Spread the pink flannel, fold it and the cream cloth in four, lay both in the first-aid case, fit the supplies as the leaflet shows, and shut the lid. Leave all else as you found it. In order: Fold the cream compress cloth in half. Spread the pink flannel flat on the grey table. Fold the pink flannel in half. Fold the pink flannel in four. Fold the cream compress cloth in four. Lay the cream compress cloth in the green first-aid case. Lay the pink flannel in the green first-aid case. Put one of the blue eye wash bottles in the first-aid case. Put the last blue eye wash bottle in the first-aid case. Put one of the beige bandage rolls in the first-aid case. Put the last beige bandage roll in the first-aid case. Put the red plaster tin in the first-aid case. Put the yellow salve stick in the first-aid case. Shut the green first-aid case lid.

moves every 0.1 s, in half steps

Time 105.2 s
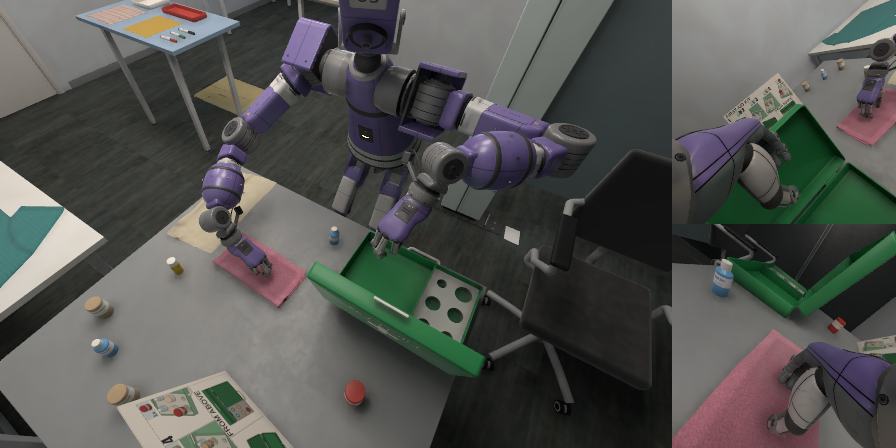C552 R435721377500600499585500447044t515516625i524575625m506575625r490541566e422651456 L529646350500600500573500569035t515478624i524429626m506429625r490460566e620604384

Rt500505500i500496500m500495500
Rt500505500i500495500m500495500
Rt500505500i500495500m500495500
Rt500506500m500495500
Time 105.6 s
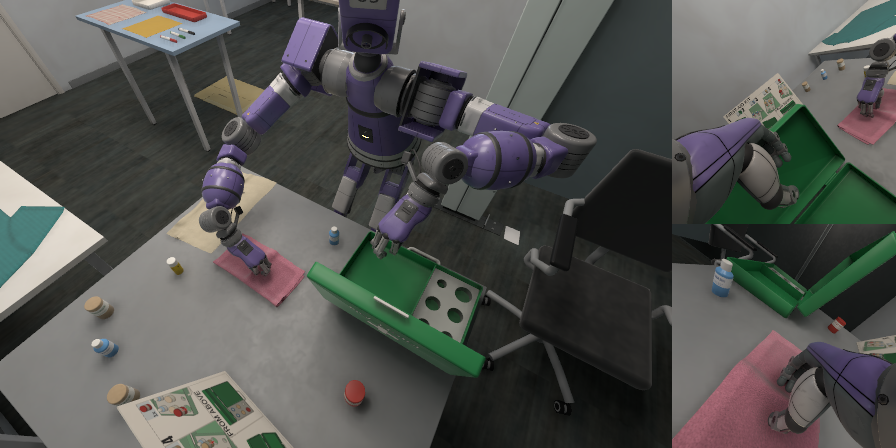C552 R435721377500600499585500447035t515519625i524570625m506569625r490541566e422651456 L529646350500600500573500569035t515478624i524429626m506429625r490460566e620604384

Rt500506499i500495500m500495500
Rt500507499i500495500m500496500
Ri500495500m500495500
Rt500505500i500495500m500496500
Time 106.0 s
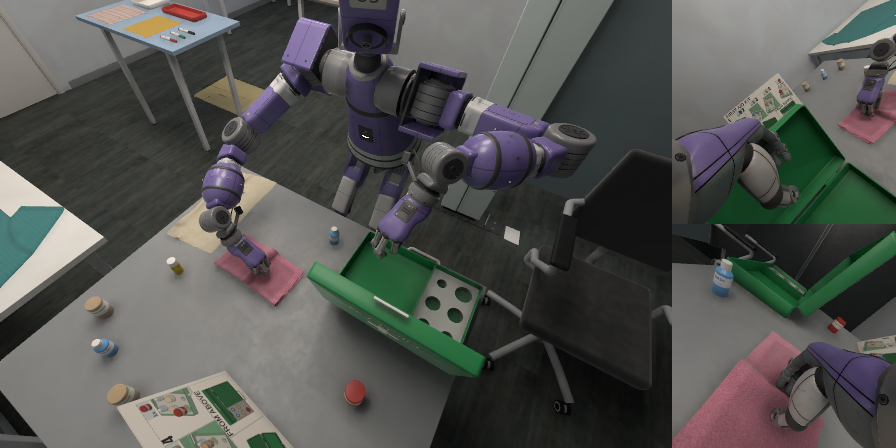C552 R435721377500600499585500447024t515525624i524565625m506564625r490541566e422651456 L529646350500600500573500569035t515478624i524429626m506429625r490460566e620604384

Ri500495500m500496500
Rt500504500i500494500m500496500
Rt500505500i500494500m500496500
Rt500506500i500494500m500495500
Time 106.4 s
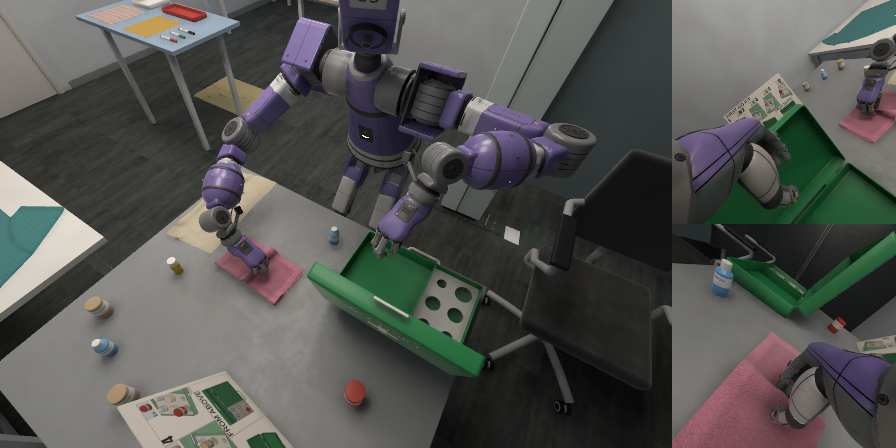C552 R435720377500600499585500447018t515526625i524560626m506559625r490541566e422651456 L529646350500600500573500569035t515478624i524429626m506429625r490460566e620604384

Rt500507499i500493499m500495500
Rt500505499i500492499m500495500
Rt500503499i499492499m500494500
Ri499496500m500494500
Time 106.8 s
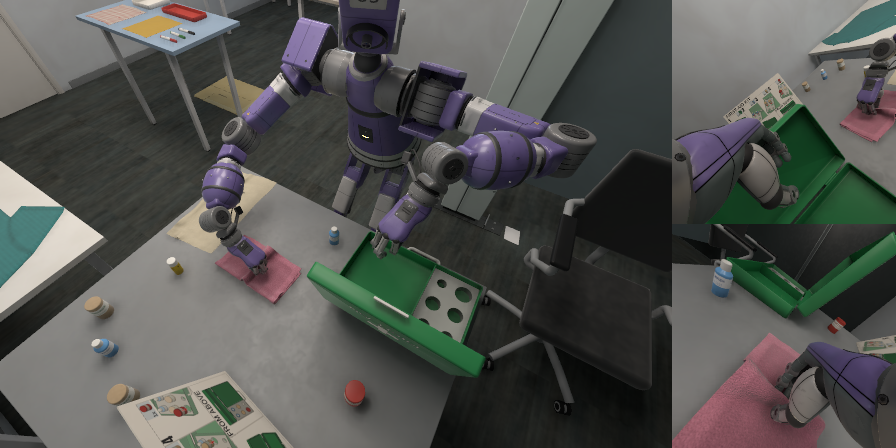C552 R435720377500600499585500447012t515527625i524554626m507555626r490541566e422651456 L529646350500600500573500569035t515478624i524429626m506429625r490460566e620604384

Ri499500499m500494499
Rm500493499
Rt501507499i499496499m499497499
Rt501514497i499492498m499495497r500500498
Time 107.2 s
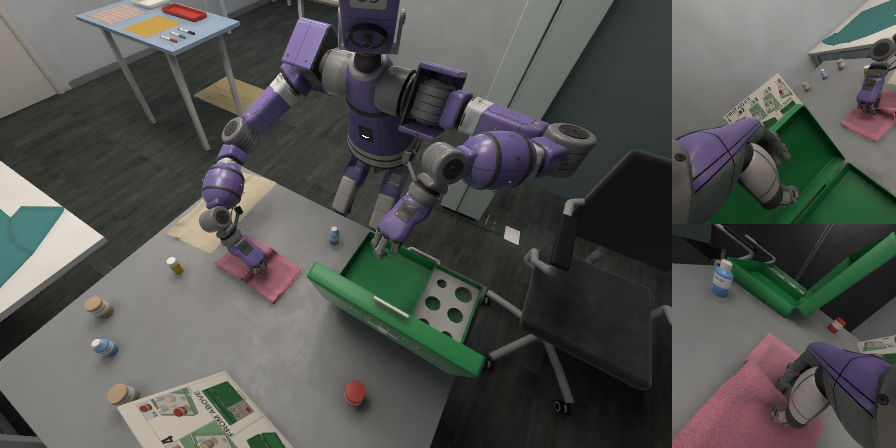C552 R436720377500600499585500447011t515527625i524554625m507552626r490541566e422651456 L529646350500600500573500569035t515478624i524429626m506429625r490460566e620604384

Rt502520495i498489497m498492495r500500497
Rt502522494i498489496m499491495
Ri497490496r500500497
Rr500500497
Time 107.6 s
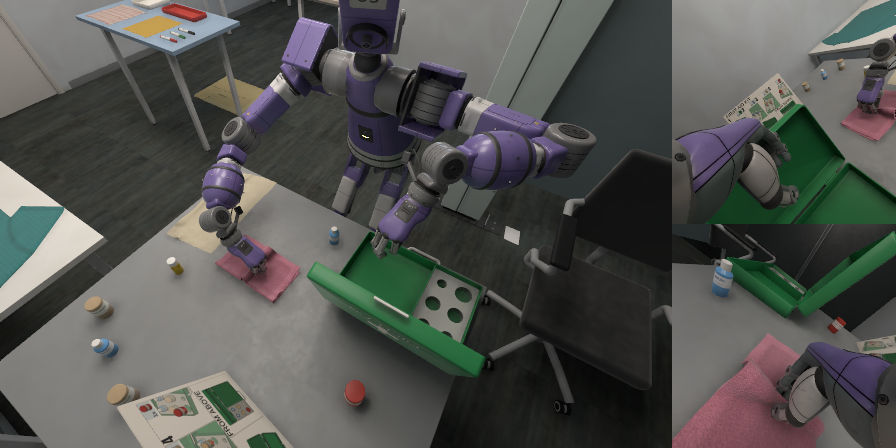C552 R435720377500600499585500447007t515529625i524550626m506551625r490541562e422651456 L529646350500600500573500569035t515478624i524429626m506429625r490460566e620604384

Rm499491495
Ri497490496r500501497
hold
Rr500501497
Rt502521494
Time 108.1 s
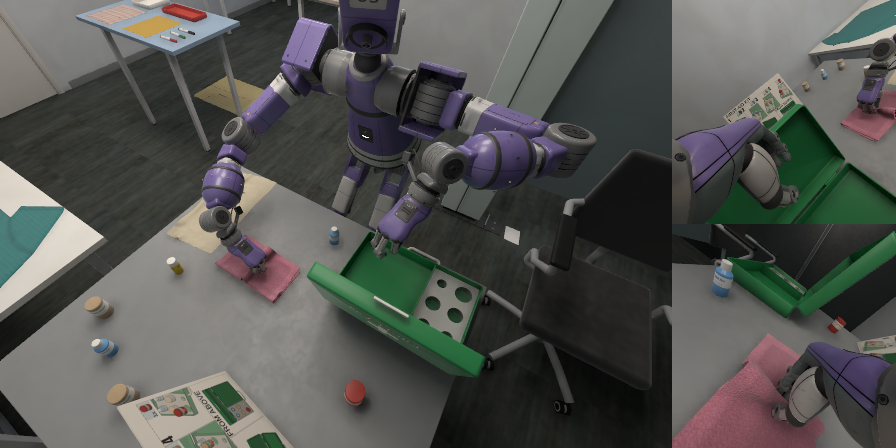C552 R435720377500600500585500447007t515529625i523550626m506551625r490542558e422651456 L529646350500600500573500569035t515478624i524429626m506429625r490460566e620604384

Rr500501498
Rm499490496
Rr500501499
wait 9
R498498502
